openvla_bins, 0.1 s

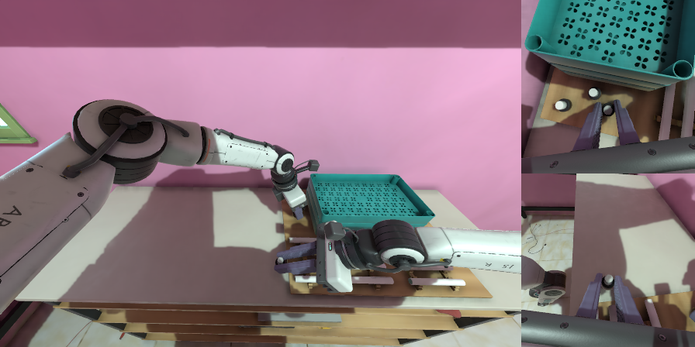R 54 229 448, -68 43 59, 26 -62 74, 23. L 127 135 606, 32 65 69, 33 60 -73, 23. Base. Head 0 40. Camera 518, 0 -77 -64

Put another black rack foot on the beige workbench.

126 135 133 128 128 128 0 128 128 128 128 128 128 0 128 128 128 128 128
